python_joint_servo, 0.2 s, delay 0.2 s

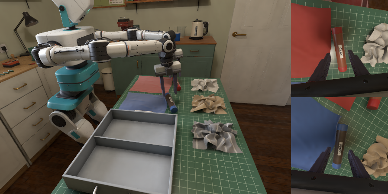R joints 97 12 -102 48 -80 81 -70, 637 -118 80, 10 3 -99, 96 27 11, 55. L joints 91 10 -89 44 83 -84 -47, 663 135 80, 17 3 -99, 97 17 17, 54. Torso joints 296. Base. Camera 656 -904 508, -17 85 -50, 98 17 -5
right.servo_j([1.691, 0.201, -1.789, 0.845, -1.393, 1.407, -1.214])
right.gripper.move(0.055)
left.servo_j([1.591, 0.177, -1.556, 0.763, 1.451, -1.475, -0.812])
left.gripper.move(0.054)
torso.move(0.296)
base.move(0.000, 0.000, 0.000)

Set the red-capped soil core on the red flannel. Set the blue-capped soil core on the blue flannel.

right.servo_j([1.663, 0.197, -1.795, 0.830, -1.403, 1.383, -1.224])
left.servo_j([1.564, 0.164, -1.557, 0.732, 1.438, -1.448, -0.825])
